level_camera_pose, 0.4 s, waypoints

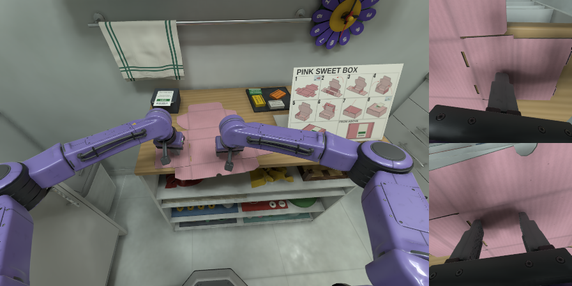R 48 570 440, -4 93 36, -100 0 -10, 60. L -149 571 445, 9 96 26, -99 6 11, 0. Base. Camera 1440, 0 76 65, 100 0 0
R512643360496593536400500490060 L463643361509596526401506511000 B500500500

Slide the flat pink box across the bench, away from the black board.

R506644348497594534400500493060 L457644350509597521401506511000
